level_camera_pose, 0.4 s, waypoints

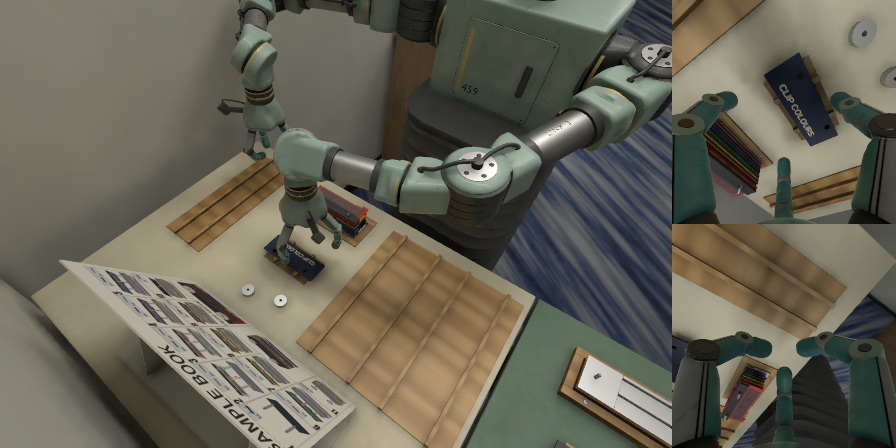R -157 606 723, 0 100 0, 61 0 79, 30, tips 0 -23 133, 20 11 133, -20 12 132. L -59 652 492, 0 100 0, -63 0 -78, 110, tips 0 63 146, 55 -32 147, -54 -31 147. Base. Camera 708, 1 77 64, 100 -1 0
R461651431500600500561500579030t500500500i500500500m500500500 L485663373500600500437500422110t500500500i500500500m500500500 B500500500

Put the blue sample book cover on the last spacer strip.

R461652431500600500561500579030m500499500 L480671377500600501438500422110
